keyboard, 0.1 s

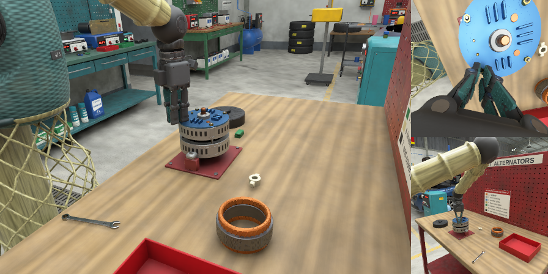R -87 274 729, 1 100 0, 54 0 -84, 9. Camera 424, -2 42 91, 100 4 0

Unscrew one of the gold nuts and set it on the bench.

> d1 s1 q10 x3
